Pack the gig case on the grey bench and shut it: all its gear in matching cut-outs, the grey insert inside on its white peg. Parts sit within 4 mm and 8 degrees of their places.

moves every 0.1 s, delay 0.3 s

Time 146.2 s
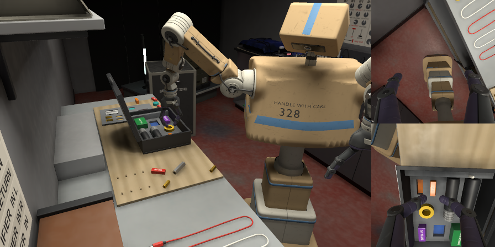C527 R487645538499600500407499462025t500479646i500521646e500533502 L624618397500600500401500514126t500575646i500426647e669539430

R501498501
hold
hold
hold
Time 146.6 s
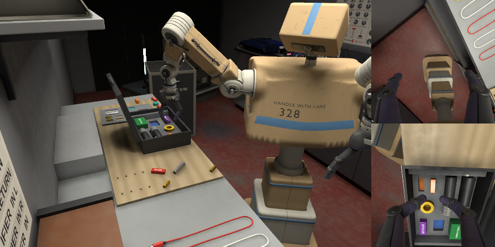C527 R487641538499600500407500462026t500478646i500521646e500533497 L623618397500600500401500514126t500575646i500426647e669539430

B497498496
B488494484
B475488468
B464482453
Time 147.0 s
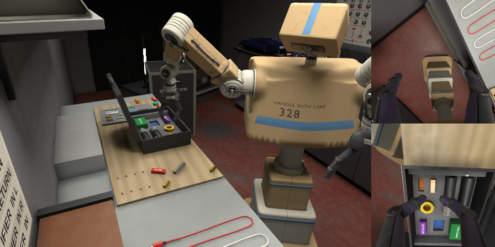C527 R487641538499600500407500463026t500478646i500521646e499533498 L623618397500600500401500514126t500575646i500426647e669539430

B457479444
B455479441
R502498499500500500500 B459480445
B466483455
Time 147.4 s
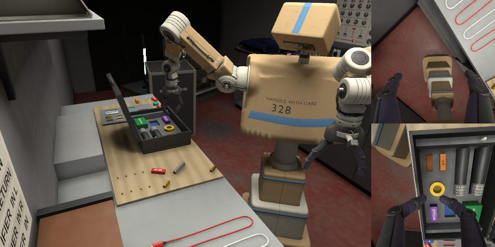C527 R488641564499600500404500472026t500478646i500521646e496534518 L609618410500600500403500524126t500575646i500426647e660539436

B476488469
B489494485
B494492489
B492485480
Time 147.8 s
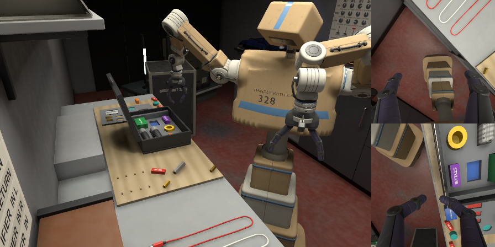C527 R494641600500600500401500486026t500478646i500521646e496533554 L591617430500600500407500538126t500575646i500426647e645539449

B486475468
B481468458
B478464452
B477463449
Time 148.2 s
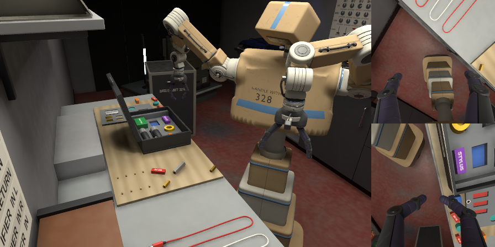C527 R495640610500600501400500492026t500478646i500521646e495533566 L583618434500600501409500543126t500575646i500426647e638539453

B478464451
B481469459
B486476469
B492486481
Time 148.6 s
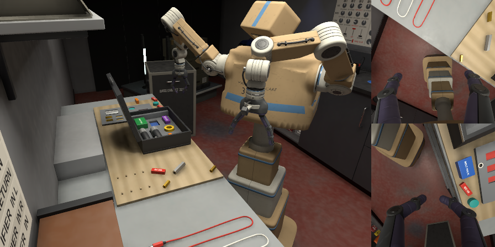C527 R497641646500600500400500507026t500478646i500521646e491533604 L557617459500600500417500556126t500575646i500426647e613539468

R502497498
hold
hold
hold
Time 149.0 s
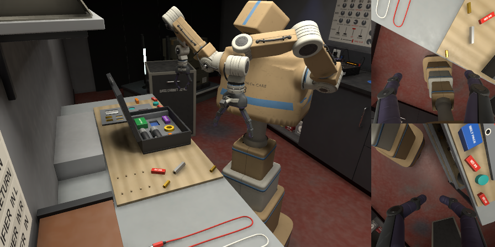C527 R500641659500600500401500514026t500478646i500521646e492533617 L549618469500600500421500561126t500575646i500426647e605539474

hold
hold
hold
hold
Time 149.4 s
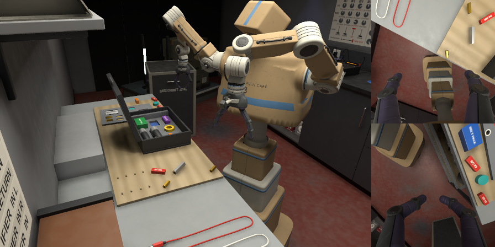C527 R500641659500600500401500513026t500478646i500521646e491533617 L549618468500600500421500561126t500575646i500426647e605539475

R496501500500495500500t500487500i500513500 L502499500
R488504501499490500500
R477508502498482500500
R469510501498476501500i500505500
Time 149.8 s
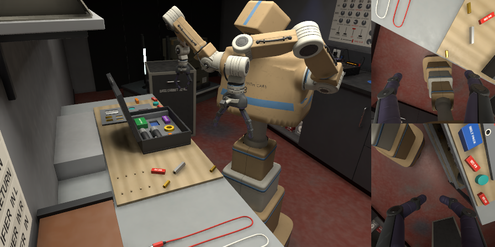C527 R500641658500600500401500511030t500476646i500523646e491534617 L549618468500600500421500561126t500575646i500426647e605539474

R463512500499470501500
R460511499499468501500
R458511499500467501500
R458510498500468501500e485518497
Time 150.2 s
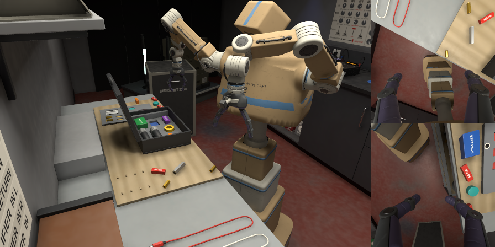C527 R487646659500600498402500479051t500465646i500533646e488537618 L549618468500600500421500561126t500575646i500426647e605539474

R458510497501468501500
R458509497501467501500
R464507497501472502500
R471505497501477502500
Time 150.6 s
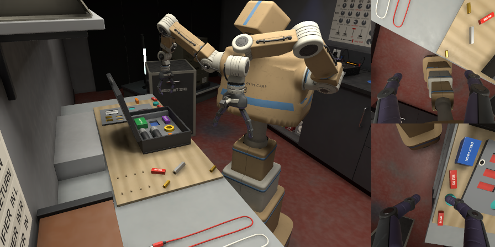C527 R469651658502600498423500436052t500465646i500533646e482544617 L549618468500600500421500561126t500575646i500426647e605539474

R480503498501484502500
R489501499501490501500
R495500499
R499499500500498501500
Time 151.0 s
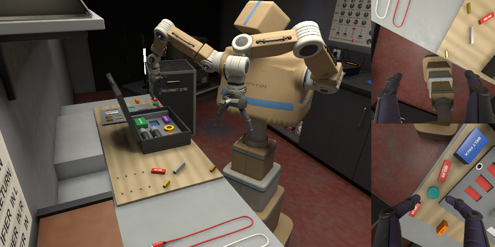C527 R456654657501600499448500415052t500465646i500533646e479548617 L549618468500600500421500561126t500575646i500426647e605539474

hold
hold
R501498500
hold
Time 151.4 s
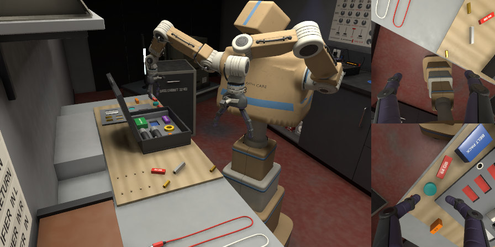C527 R454654657500600500454500411052t500465646i500533646e479550617 L549618468500600500421500561126t500575646i500426647e605539474

R502500500
R504507503500501500500
R506515505
R506522505
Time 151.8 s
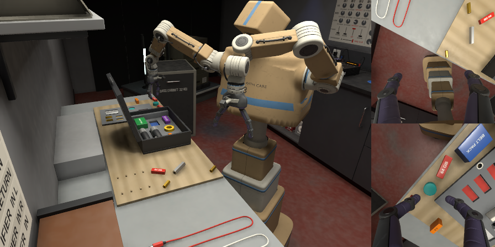C527 R454655656500600500454500411052t500465646i500533646e479550617 L549618468500600500421500561126t500575646i500426647e605539474

R504524502e493518505
R502518500501501501500
R501509500
R502503500
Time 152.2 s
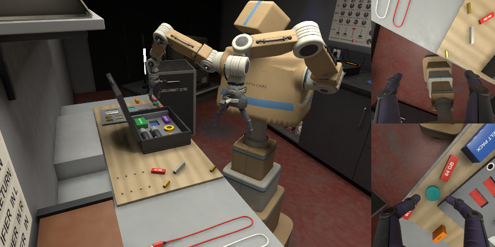C527 R455663658500600499453500412052t500465646i500533646e477556620 L549618468500600500421500561126t500575646i500426647e605539474

hold
hold
hold
hold
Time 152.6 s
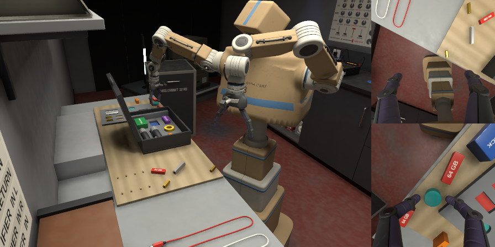C527 R455666658500600500452500412052t500465646i500533646e476557620 L549618468500600500421500561126t500575646i500426647e605539474

hold
hold
R501498501
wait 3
Rt500511500i500489500
hold
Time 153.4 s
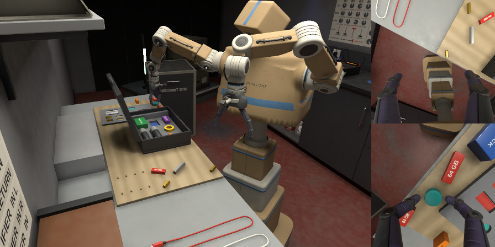C527 R455666658500600500452500412052t500465646i500533646e476557620 L549618468500600500421500561126t500575646i500426647e605539474

Rt500508500i500493500
Rt500503499i500493498
Rt500508498i500486496
Rt500514495i500478492
R502494500t500515495
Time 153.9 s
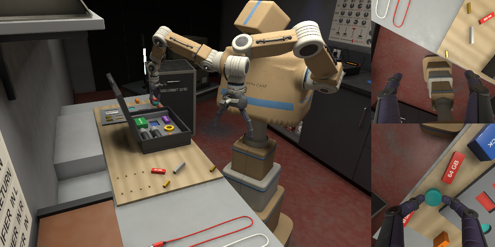C527 R455666658500600500452500412034t500475646i500525647e476557620 L549618468500600500421500561126t500575646i500426647e605539474

R502486500t500516495i500479493
R497482498500495500500
R491483494500487499500
R482486490500478499500t500514496
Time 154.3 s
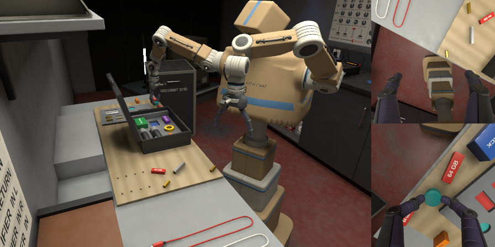C527 R455664658500600500452500412030t500476645i500523646e477556620 L549618468500600500421500561126t500575646i500426647e605539474

R474489486500471500500
R469492483500467500500
R468493482500464500500e492513491
R467494481499463500500t500513496i500481494e492516493
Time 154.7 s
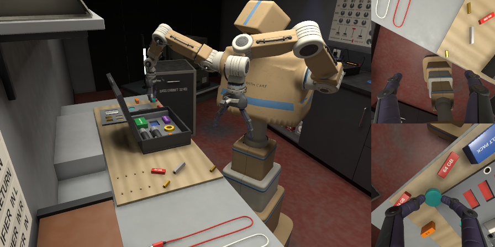C527 R448658654500600501479501402030t500476645i500523646e476554616 L549618468500600500421500561126t500575646i500426647e605539474

R467494482499464500500
R467495482500464501500
R469496482500464501500t500512496i500482494
R472498484499468501500
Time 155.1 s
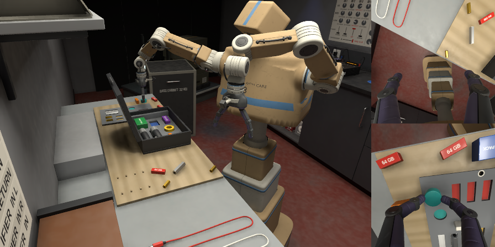C527 R433657647501600500531500405030t500476646i500523646e473560613 L549618468500600500421500561126t500575646i500426647e605539474

R476500487499473501500
R485503492500481501500
R494507496500490501500
R499507498
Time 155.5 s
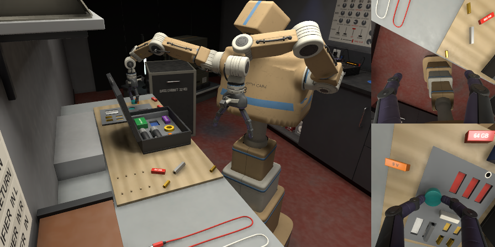C527 R422656641501600500567500426030t500476646i500523646e472565614 L549618468500600500421500561126t500575646i500426647e605539474

R502504500
R502501500
hold
hold
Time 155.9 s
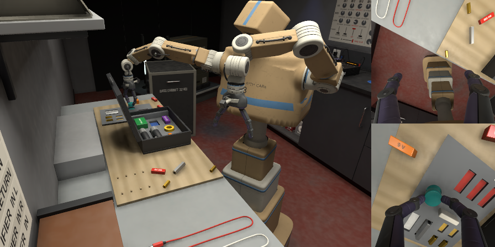C527 R418660639500600500576500435030t500476646i500523646e471571616 L549618468500600500421500561126t500575646i500426647e606539474

hold
hold
hold
R504497500
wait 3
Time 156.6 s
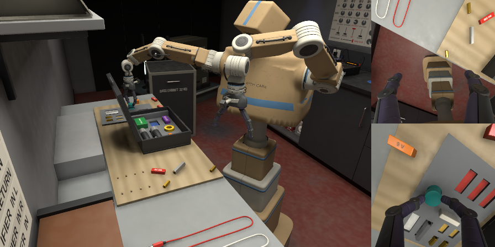C527 R418660639500600500576500435030t500476646i500523646e471571616 L549618468500600500421500561126t500575646i500426647e605539474

R503503499
R504507499
R504509499e500504501
R502507499e500504502
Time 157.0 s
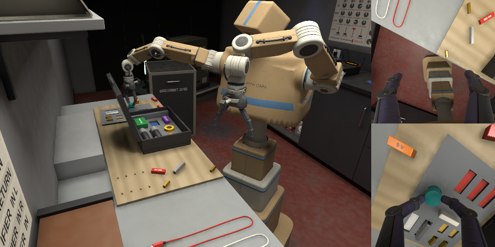C527 R419660639500600500576500435030t500476646i500523646e471571616 L549618468500600500421500561126t500575646i500426647e605539474

R502505500500500500500e500505503
R502503500e500504502
hold
hold
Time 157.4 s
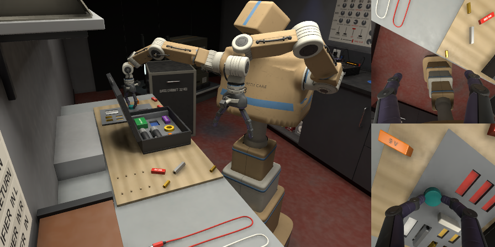C527 R419664639500600500576500435030t500476646i500523646e471572616 L549618468500600500421500561126t500575646i500426647e605539474

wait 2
Rt500506498i500491497
R503499500t500499500i500499500
Rt500498500i500502500
R502496500t500496500i500504500
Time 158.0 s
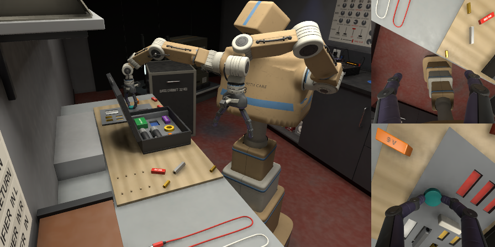C527 R419665639500600500576500435031t500476646i500523646e471572616 L549618468500600500421500561126t500575646i500426647e605539474

R502490500t500490500i500511500
R503484502t500486500i500515500
R504482507500504500500t500489500i500512500
R507483516501509501500t500495500
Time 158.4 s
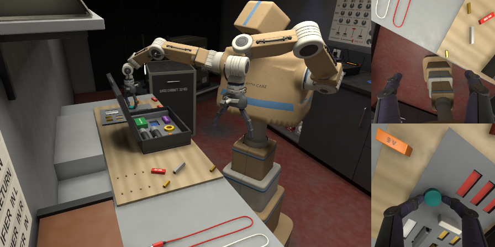C527 R419664639500600500576500435040t500471646i500528646e471571616 L549618468500600500421500561126t500575646i500426647e605539474

R510485529503516502500i500502500
R512486538504521503500
R513488541504522503500
R512490536504519503500
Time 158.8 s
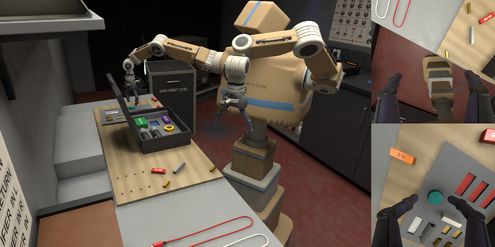C527 R421658645499600502568502426062t500461646i500539646e473566618 L549618468500600500421500561126t500575646i500426647e605539474

R509493526503513502500
R506495516502509501500
R503496508
R503497504501502500500
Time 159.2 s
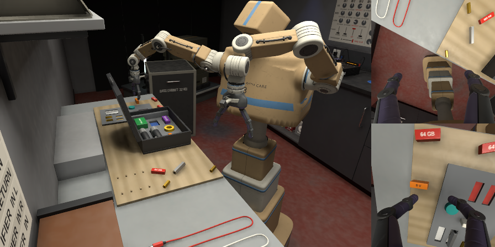C527 R425654659496600507547508412062t500461646i500539646e475563622 L549618468500600500421500561126t500575646i500426647e605539474

hold
hold
hold
Rt500487500i500486501
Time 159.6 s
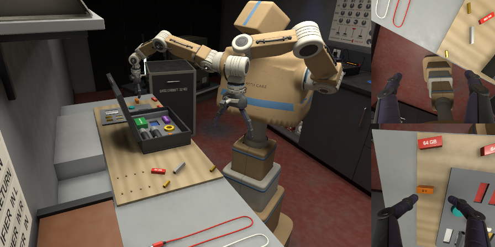C527 R425654663496600509541509409062t500461646i500539646e476563624 L549618468500600500421500561126t500575646i500426647e605539474

Rt500488500i500490503
Rt500489500i500489502
Rt500493500i500488501
Rt500494500i500486499
Rt500495500i500485498
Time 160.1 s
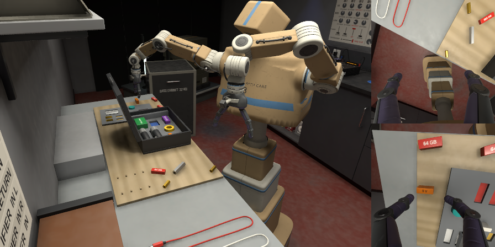C527 R425654663496600509541509409063t500449646i500529649e476563624 L549618468500600500421500561126t500575646i500426647e605539474

Rt500495500i500488498
Rt500496500
Rt500496500
Rt500496500
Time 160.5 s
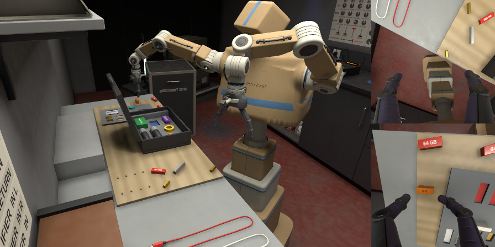C527 R425654662496600509541510409055t500443646i500516648e476563624 L549618468500600500421500561126t500575646i500426647e605539474

Rt500496500i500499500
Rt500496500
R502500500t500498500
R502507500t500498500
R502515500t500498500
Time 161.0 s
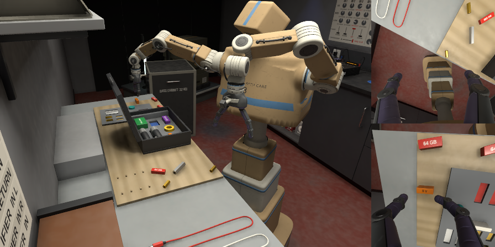C527 R425654662496600509541510409056t500438646i500510647e476563624 L549618468500600500421500561126t500575646i500426647e605539474

R501521500t500498500
R501523500t500498500
R502517500
R502509500
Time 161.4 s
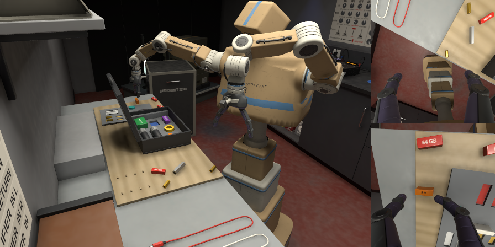C527 R425658662496600509541509409059t500434646i500510647e475567625 L549618468500600500421500561126t500575646i500426647e605539474

hold
R502499500
hold
hold
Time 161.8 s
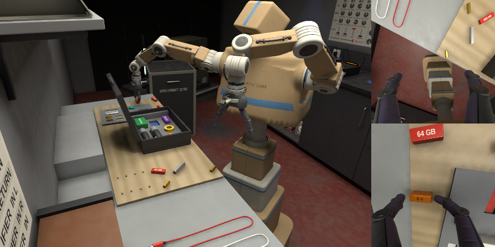C527 R425665663496600509541509409060t500433646i500510647e474571625 L549618468500600500421500561126t500575646i500426647e605539474

Rt500505500i500492496
Ri500491496
Rt500506500i500492496
Rt500506500i500495496
Rt500506500
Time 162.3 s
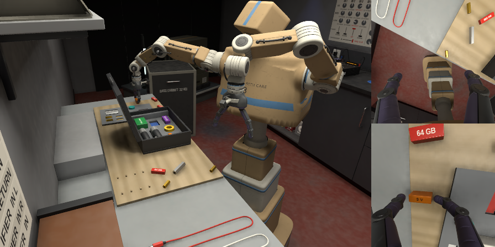C527 R425665663496600509541510409055t500435646i500507645e474571625 L549618468500600500421500561126t500575646i500426647e605539474

Rt500507500i500496496
Rt500508501i500494496
Rt500509501i500491495
Ri500490494
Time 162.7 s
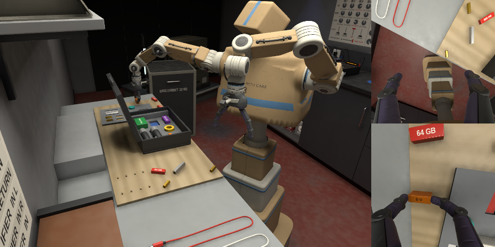C527 R425665663496600509541509409045t500441646i500502642e474571625 L549618468500600500421500561126t500575646i500426647e605539474

hold
hold
R502491500
R502485500500499500500
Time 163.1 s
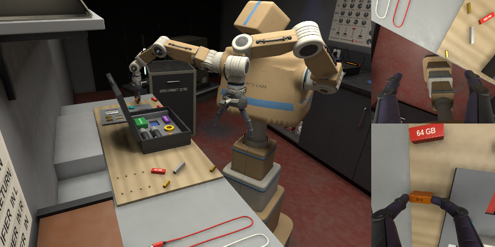C527 R425665663496600509541509409043t500442646i500502641e474571625 L549618468500600500421500561126t500575646i500426647e605539474

R504481497500498500500
R506482494500496500500
R507484490499493499500
R507488489499491499500
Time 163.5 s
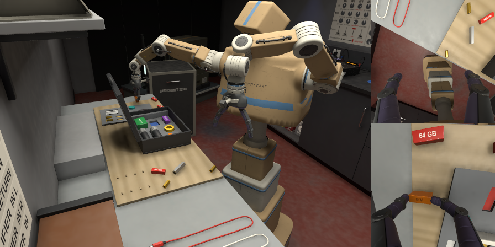C527 R425662662496600509542509410043t500442646i500502641e475569625 L549618468500600500421500561126t500575646i500426647e605539474

R506493491499493499500
R505495495500496499500
hold
R502498500500499500500
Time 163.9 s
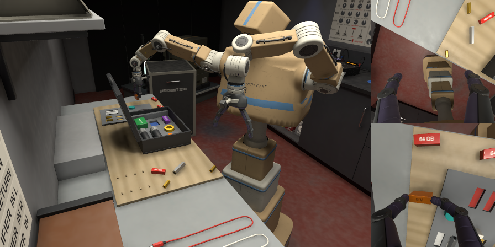C527 R427657658496600507551509414043t500442646i500502641e475562621 L549618468500600500421500561126t500575646i500426647e605539474

hold
hold
hold
hold
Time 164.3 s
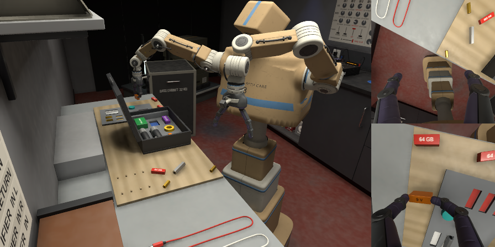C527 R428656658496600507553508416043t500442646i500502641e475561620 L549618468500600500421500561126t500575646i500426647e605539474

R505495493500495500500
R509492486500489499500
R515489475500480499500
R520487466499473498500
R524485459499469498500
R525485455499466498500
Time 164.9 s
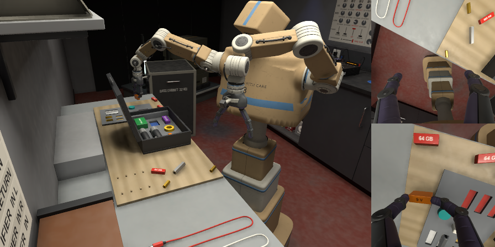C527 R429655655496600507560508420043t500442646i500502641e474559617 L549618468500600500421500561126t500575646i500426647e605539474

R526485454498465498500
R525485456498466498500e513476470
R520489467499474498500e525461506
R516491475499480498500e529460529
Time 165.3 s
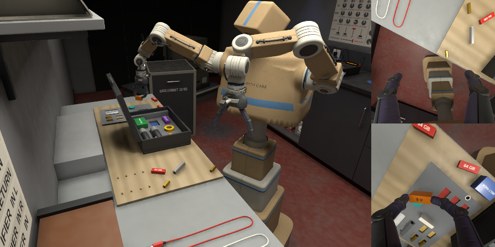C527 R439650636496600504591506458043t500442646i500502641e476548595 L549618468500600500421500561126t500575646i500426647e605539474

R514492479498485498500e524474531
R513492480499485499500e520482524
R514492477500483500500e518486521
R519490467500475500500e519487523
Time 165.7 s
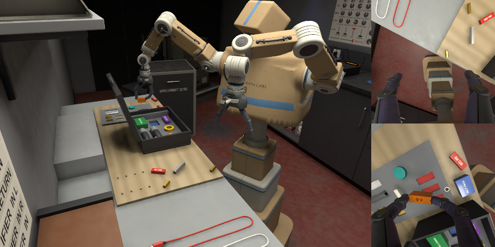C527 R446646623497600501600503493043t500442646i500502641e487534601 L549618468500600500421500561126t500575646i500426647e605539474

R524490459499469499500e518490521
R527492455499465499500e512494514
R527496456499465499500e505498506
R527499455499465498500e498503505
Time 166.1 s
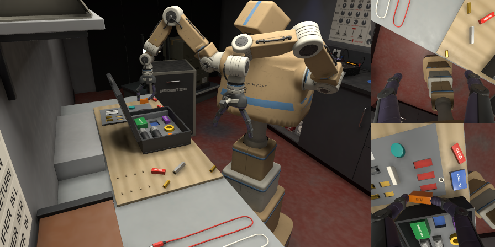C527 R451644613497600499599503517043t500442646i500502641e493529608 L549618468500600500421500561126t500575646i500426647e605539474

R528502455499465498500e491509505
R529504455499465497500e485513503
R529506456499466497500e479517498
R529507455498465497500e476521494
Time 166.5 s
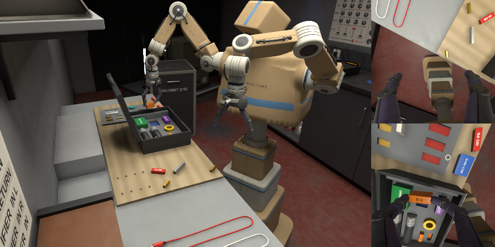C527 R462642594499600497578502563043t500442646i500502641e497527613 L549618468500600500421500561126t500575646i500426647e605539475

R529507455497465498500e475522488
R530508456497465499500e475522482
R531508457496465500500e477521476
R531509460495466502500e480520473
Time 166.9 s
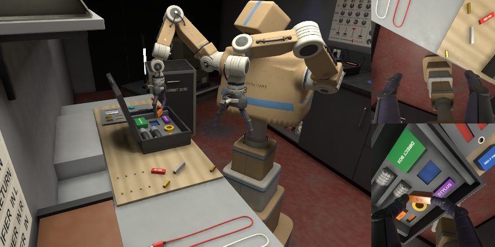C527 R474645575505600497538501593043t500442646i500502641e490533612 L549618468500600500421500561126t500575646i500426647e605539475

R529509465494469504500e483519473
R525510472494475504500e487518475
R519510481495483503500e491516480
R510511491497492501500e493513488
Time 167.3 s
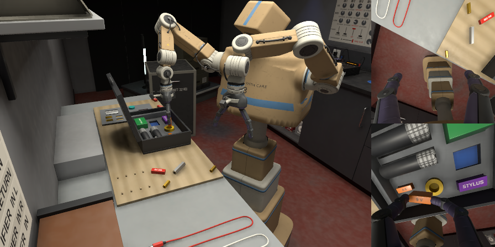C527 R485649558506600496488505599043t500442646i500502641e481541602 L549618468500600500421500561126t500575646i500426647e605539475

R504510498e495510493
R501506501e497507497
R501502501e498504499
Re500501499
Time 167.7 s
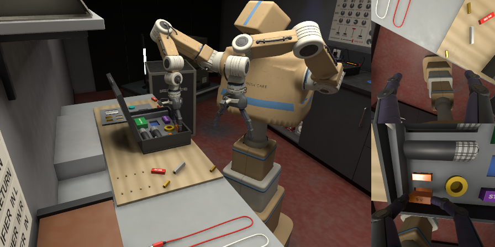C527 R493655549504600491462509592043t500442646i500502641e476548593 L549618468500600500421500561126t500575646i500426647e605539475

hold
R502498500
hold
hold
